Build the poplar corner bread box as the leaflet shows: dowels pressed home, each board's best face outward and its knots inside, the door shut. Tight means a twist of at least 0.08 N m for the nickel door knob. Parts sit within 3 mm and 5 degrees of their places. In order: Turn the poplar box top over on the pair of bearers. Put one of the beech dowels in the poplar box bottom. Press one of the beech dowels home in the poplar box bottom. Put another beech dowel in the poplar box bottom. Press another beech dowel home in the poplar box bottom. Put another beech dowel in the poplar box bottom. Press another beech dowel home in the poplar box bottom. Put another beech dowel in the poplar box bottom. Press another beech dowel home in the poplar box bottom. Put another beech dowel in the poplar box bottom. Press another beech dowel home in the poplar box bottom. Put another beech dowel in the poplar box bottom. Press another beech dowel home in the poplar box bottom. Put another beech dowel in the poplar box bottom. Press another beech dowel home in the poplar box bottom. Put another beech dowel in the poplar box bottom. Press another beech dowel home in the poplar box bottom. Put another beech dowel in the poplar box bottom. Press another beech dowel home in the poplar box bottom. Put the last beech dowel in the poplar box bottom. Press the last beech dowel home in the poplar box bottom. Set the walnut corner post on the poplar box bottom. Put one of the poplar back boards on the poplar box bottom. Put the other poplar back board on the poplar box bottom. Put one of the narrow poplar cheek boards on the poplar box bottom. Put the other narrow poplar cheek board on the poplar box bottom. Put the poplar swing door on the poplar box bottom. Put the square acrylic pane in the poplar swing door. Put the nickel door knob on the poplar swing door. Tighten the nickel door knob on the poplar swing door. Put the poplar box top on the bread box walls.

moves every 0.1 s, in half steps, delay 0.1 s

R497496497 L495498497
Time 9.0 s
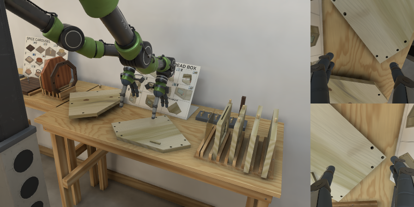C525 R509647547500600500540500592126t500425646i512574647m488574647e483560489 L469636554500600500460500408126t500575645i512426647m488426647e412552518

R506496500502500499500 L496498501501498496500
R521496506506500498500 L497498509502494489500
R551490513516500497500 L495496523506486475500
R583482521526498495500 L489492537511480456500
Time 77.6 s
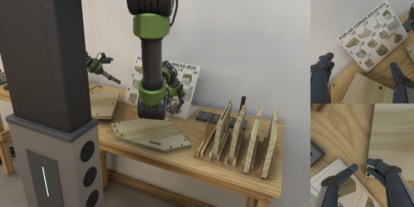C525 R530649552501600497414499449018t500482646i512517647m488517646e501599459 L447607580566540564539554426126t500575645i512426647m488426647e398600475

R647498548502520499500
R648500550502520499500
R645502555504520501500
R641504556504522501500
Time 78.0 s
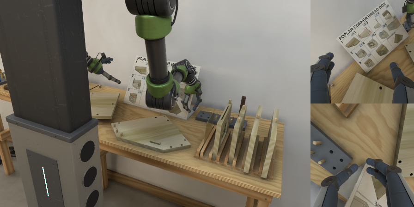C525 R554649560501600497409499459018t500482646i512517647m488517646e508595471 L447607580566540564539554426126t500575645i512426647m488426647e398600475

R630506553504520501500
R613506548504518501500
R584506537
R558502527504508499500
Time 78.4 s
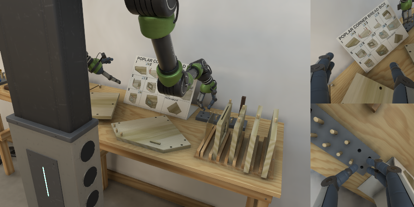C525 R574650569499600499405499469018t500482646i512517647m488517646e519586485 L447607580566540564539554426126t500575645i512426647m488426647e398600475

R532500514
hold
R504498501502502499500
hold
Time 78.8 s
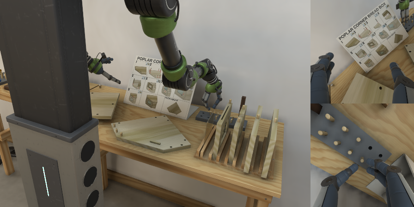C525 R580651572500600500404500471018t500482646i512517647m488517646e524582490 L447607580566540564539554426126t500575645i512426647m488426647e398600475

R499498498
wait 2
R499504498
R499510498
R497522499
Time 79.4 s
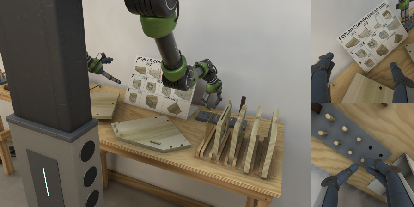C525 R580651572500600500404500472018t500482646i512517647m488517646e524582490 L447607580566540564539554426126t500575645i512426647m488426647e398600475

R497530499
R497534499
R499528498
R499518498
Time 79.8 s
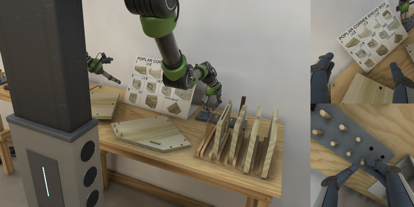C525 R580656572500600500404500472018t500482646i512517647m488517646e525581491 L447607580566540564539554426126t500575645i512426647m488426647e398600475

hold
hold
Rt500504500i500495499m500496500
Rt500505500i500494499m500495500
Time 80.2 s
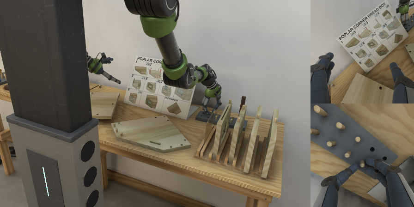C525 R580658572500600500404500472018t500482646i512517647m488517646e525580492 L447607580566540564539554426126t500575645i512426647m488426647e398600475

Rt500505500i500494500
Rt500505500i500495500m500495500
Rt500505500i500495500m500495500
Rt500505500i500494500m500495500
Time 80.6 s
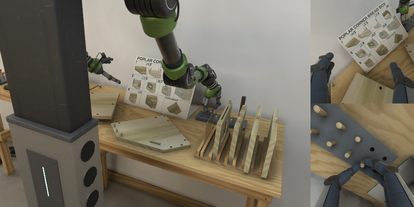C525 R580658572500600501404500472007t500487646i512511647m488512647e525580492 L447607580566540564539554426126t500575645i512426647m488426647e398600475

Rt500500499i500499500m500495500
Rt500502499i500498499m500499500
Rt500505498i500495498m500498499
Rt500507497i500494497m500498498
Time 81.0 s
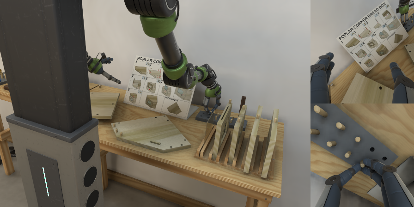C525 R580658572500600500404500472002t500489646i512510647m488507647e525580492 L447607580566540564539554426126t500575645i512426647m488426647e398600475

Rt500506498
Ri500493497
hold
hold
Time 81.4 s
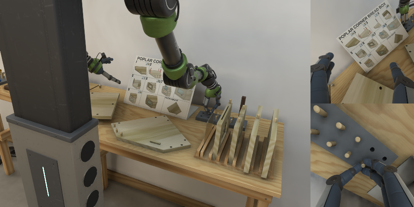C525 R580658572500600500404500472000t500491645i512510647m488505645e525580492 L447607580566540564539554426126t500575645i512426647m488426647e398600475

R499496498
R499490498
R499480498
R497470497
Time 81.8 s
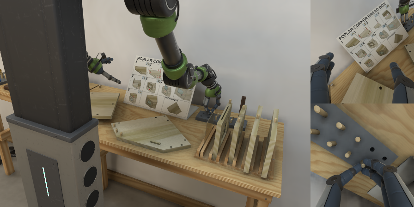C525 R580657572500600500404500472000t500491645i512510647m488504645e525580492 L447607580566540564539554426126t500575645i512426647m488426647e398600475

R489458493500498500500
R475450487499494498500
R446452476497488499500
R415460461497482499500
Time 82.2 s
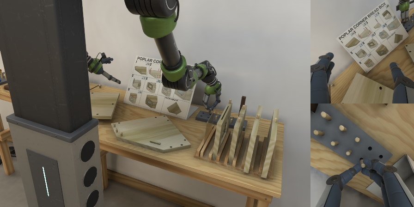C525 R578652571500600500404500471000t500491645i512510647m488504645e523582489 L447607580566540564539554426126t500575645i512426647m488426647e398600475

R387472452497476499500
R366482446497472499500
R354490448497470499500
R351494451498470501500
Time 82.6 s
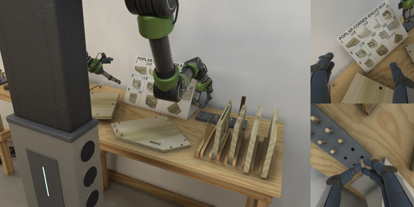C525 R563647565501600499408501460000t500491645i512510647m488505645e514591478 L447607580566540564539554426126t500575645i512426647m488426647e398600475

R348498456498470501500
R347502459498470501500
R346504461498470501500
R346504463499470503500
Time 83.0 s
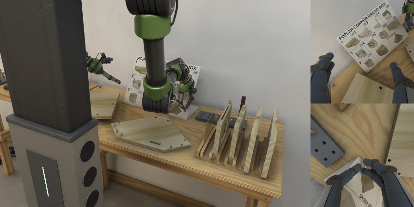C525 R536647558502600499417501444000t500491645i512510647m488505645e503598463 L447607580566540564539554426126t500575645i512426647m488426647e398600475

R347502465499470503500
R345502466499468503500
R345504466501468502500
R345504466501468502500
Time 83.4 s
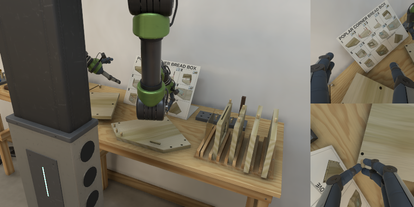C525 R515647553502600498426500433000t500491645i512510647m488505645e499599456 L447607580566540564539554426126t500575645i512426647m488426647e398600475

R347504465501468504500
R347504465501468504500
R346504463501468504500
R346504463501468502500
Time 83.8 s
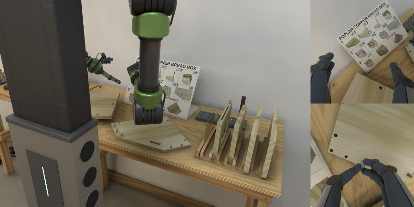C525 R491648549502600499439500421000t500491645i512510647m488505645e496600451 L447607580566540564539554426126t500575645i512426647m488426647e398600475

R349504466501470504500
R360506467501472504500
R387512473501476504500
R417520479501482502500
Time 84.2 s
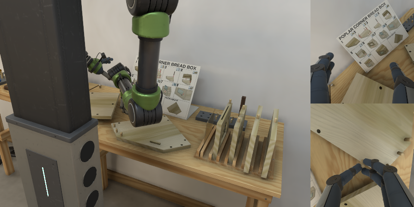C525 R467649544501600500453501412000t500491645i512510647m488505645e494600450 L447607580566540564539554426126t500575645i512426647m488426647e398600475

R452522489
R477522493
hold
hold
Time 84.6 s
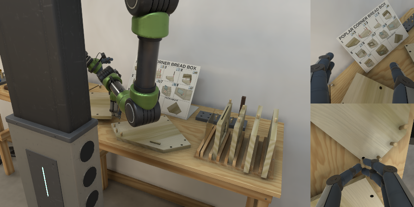C525 R457652542501600500460501408000t500491645i512510647m488505645e492600450 L447607580566540564539554426126t500575645i512426647m488426647e398600475

hold
Rt500503499i500492497
hold
hold
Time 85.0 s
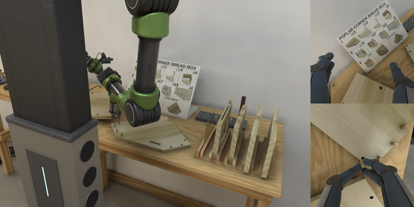C525 R456653541500600500460500408000t500491645i512510647m488505645e492600450 L447607580566540564539554426126t500575645i512426647m488426647e398600475

hold
R501502497
R501504496
R503508495
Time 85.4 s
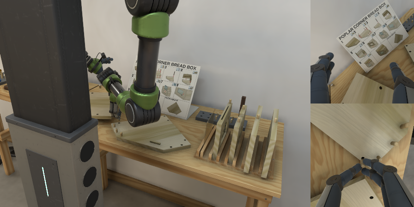C525 R456653541500600500460500408000t500491645i512510647m488505645e492600450 L447607580566540564539554426126t500575645i512426647m488426647e398600475

R502512493
R502516493
R501520496
R501520497
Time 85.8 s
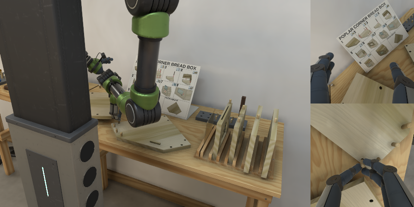C525 R457655541500600500460500408000t500491645i512510647m488505645e493600450 L447607580566540564539554426126t500575645i512426647m488426647e398600475

R501518497t500503499i500494498
Rt500501500i500498499
Rt500499500i500501500m500501500
Rt500498500i500502500m500503500
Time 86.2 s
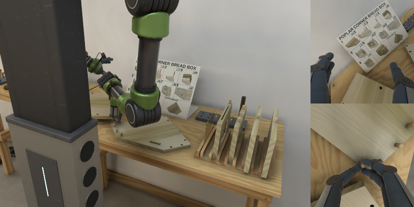C525 R457658541500600500460500408000t500490646i512511647m488505645e493600450 L447607580566540564539554426126t500575645i512426647m488426647e398600475

Rt500497500i500503500m500504500
R499500498t500496500i500504500m500505501
Rt500493500i500505500m500508501
Rt500495500m500508502
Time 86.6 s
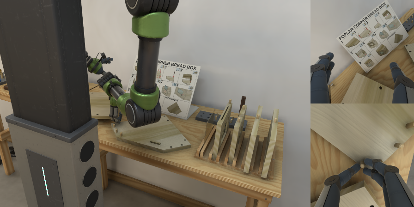C525 R457658541500600500460500408008t500486646i512514647m488509645e493600449 L447607580566540564539554426126t500575645i512426647m488426647e398600475

hold
Rm500504501
R501496497
R501482497i500500499
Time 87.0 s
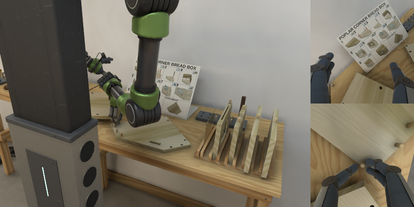C525 R456658541500600500460500408017t500482646i512517647m488516647e493600450 L447607580566540564539554426126t500575645i512426647m488426647e398600475

R501468497
R500462494
R499466485
R497478478
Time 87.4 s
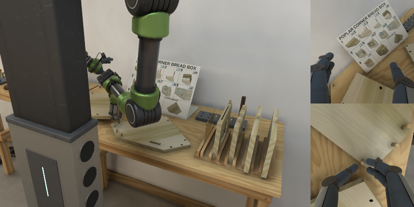C525 R457653540500600501460501408017t500482646i512517646m488517647e493600449 L447607580566540564539554426126t500575645i512426647m488426647e398600475

R497492472
R497506473
R499518479
R498526488
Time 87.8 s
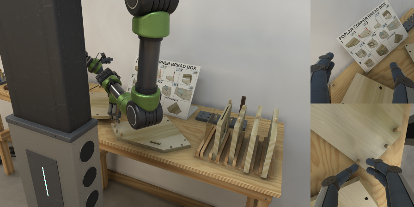C525 R456653537500600500460500408017t500482646i512517646m488517647e494600447 L447607580566540564539554426126t500575645i512426647m488426647e398600475

R498530494
R499534496t500499500
R500538494
R499538492t500497502
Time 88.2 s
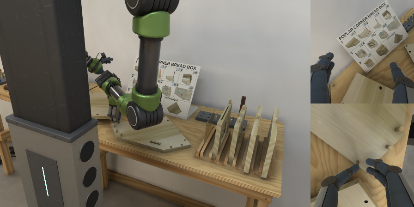C525 R456655537501600502460502408015t500485643i512517646m488517647e494600446 L447606580566539564539554426126t500575645i512426647m488426647e398600475

R499532492t500495503
R499512490t500495504
R499490490t500494505
R499472492t500494505
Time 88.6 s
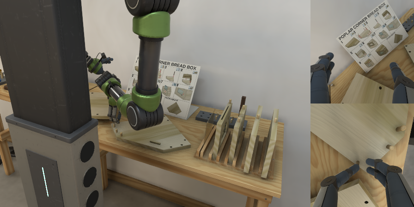C525 R456655537501600503460503408015t500484644i512517646m488517647e494600446 L447607580566539564539554426126t500575645i512426647m488426647e398600475

R501460496t500495503
R501460497
Rt500502499
Rt500503498
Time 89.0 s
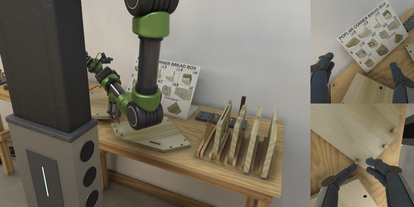C525 R456650536500600501460501408021t500479648i512517646m488517647e494600446 L447607581566540564539554426126t500575645i512426647m488426647e398600475

hold
hold
hold
R515500501500504500500
R536500507500508500500
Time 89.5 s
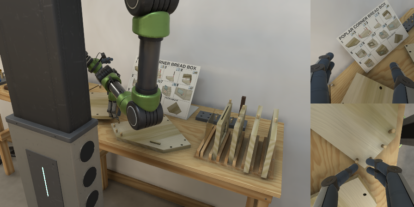C525 R456649536500600500460500408017t500482646i512517646m488517647e494600446 L447607580566540564539554426126t500575645i512426647m488426647e398600475

R574500513498518501500
R608500519497526499500
R635500524499532498500
R651502527499536498500
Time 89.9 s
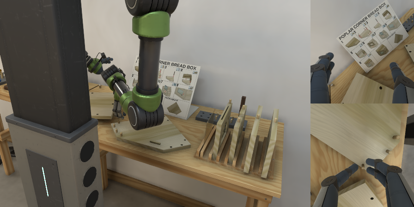C525 R465649538500600499453500412017t500482646i512517646m488517647e495600446 L447607580566540564539554426126t500575645i512426647m488426647e398600475

R657502527499538498500
R659502527499538498500
R659500527499540496500
R661500528499540496500
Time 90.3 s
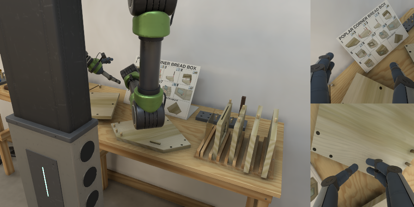C525 R492650543500600499435499424017t500482646i512517646m488517647e497600446 L447607580566540564539554426126t500575645i512426647m488426647e398600475

R661500528501538496500
R661500528501538497500
R661500528501538497500
R661498528501538497500
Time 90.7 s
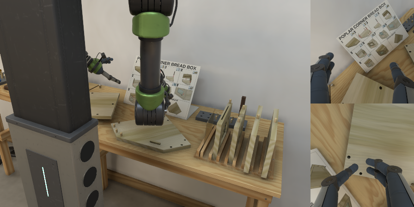C525 R514650547500600498422499437017t500482646i512517646m488517647e499600451 L447607580566540564539554426126t500575645i512426647m488426647e398600475

R661500526499538498500
R663500525501538497500
R663500525501538497500
R663498525502536499500
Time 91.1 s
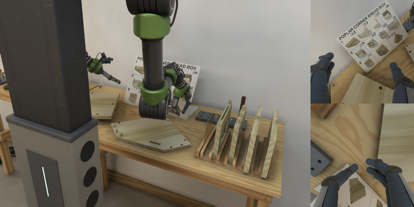C525 R539650551500600498411499455017t500482646i512517646m488517647e503598461 L447607580566540564539554426126t500575645i512426647m488426647e398600475

R660498524502536499500
R658500523502536499500
R649502522502534499500
R633502519502530499500
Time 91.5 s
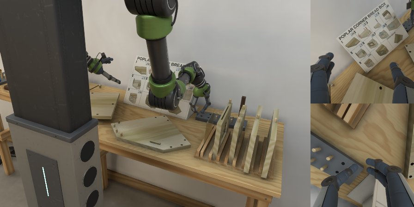C525 R564650556499600499404499473017t500482646i512517646m488517647e513593472 L447607580566540564539554426126t500575645i512426647m488426647e398600475

R601500512502522499500
R570500508502514499500
R539500502502508499500
R519498500
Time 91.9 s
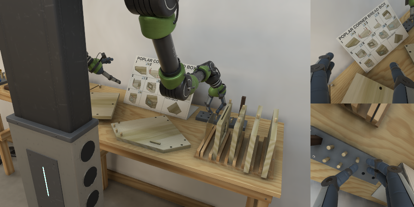C525 R582651558499600499401499487017t500482646i512517646m488517647e522587481 L447607580566540564539554426126t500575645i512426647m488426647e398600475

hold
hold
hold
hold
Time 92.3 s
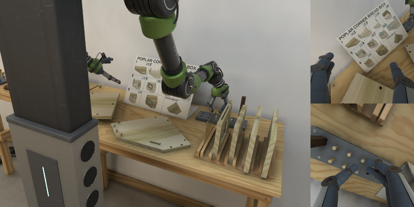C525 R585651558499600500401499489017t500482646i512517646m488517647e524586482 L447607580566540564539554426126t500575645i512426647m488426647e398600475

hold
R497502499
R497510499
R497522499
R497530499
R497532499501500497500
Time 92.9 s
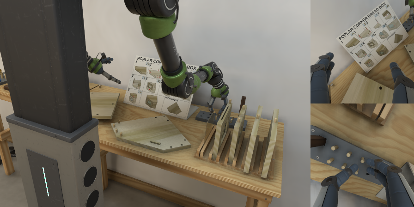C525 R585653558499600500401499489017t500482646i512517646m488517647e524586483 L447607580566540564539554426126t500575645i512426647m488426647e398600475

R497528499
R497518499
R499508498500500500500
R499502498
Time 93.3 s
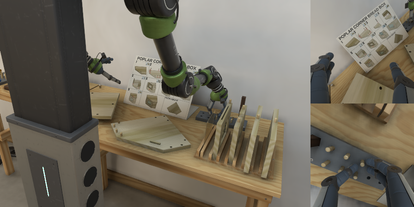C525 R585657559500600500401500489017t500482646i512517646m488517647e524586483 L447607580566540564539554426126t500575645i512426647m488426647e398600475

Rt500505500i500497500m500495500
Ri500496500
Rt500505500i500496500m500495500
Rt500505500i500496500m500494500
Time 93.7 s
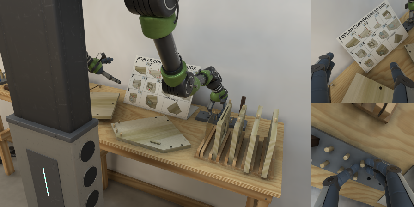C525 R585658559500600500401500489010t500486646i512514646m488513647e524586483 L447607580566540564539554426126t500575645i512426647m488426647e398600475

Rt500505500i500496500m500494500
Rt500505500i500496500m500494500
Rt500501499i500499500m500499499
Rt500503498i500497499m500498499
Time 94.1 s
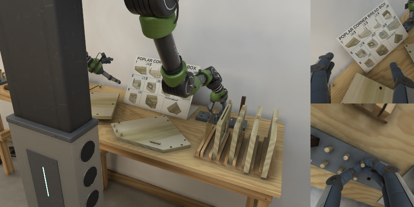C525 R585658559500600500401500489001t500490646i512512647m488507647e524586483 L447607580566540564539554426126t500575645i512426647m488426647e398600475

Rt500505497i500496498m500498498
hold
Ri500495498m500498499
Rt500503499
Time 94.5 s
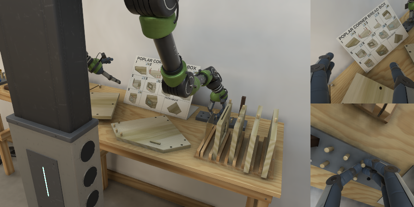C525 R585658559500600500401500489000t500492644i512512647m488505645e524586483 L447607580566540564539554426126t500575645i512426647m488426647e398600475

hold
hold
R499494498
R499488498
R499478498
